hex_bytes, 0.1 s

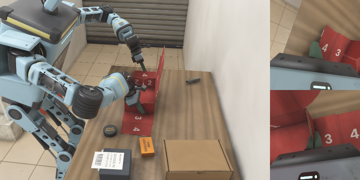R 44 780 922, 50 86 -6, -12 0 -99, 3. L 67 770 1322, 40 90 -15, 6 -19 -98, 0. Base. Camera 799, 0 58 82, 100 -1 0

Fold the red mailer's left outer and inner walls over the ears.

800800800800800800FED80D83C7CD72C7AA804FED800800800
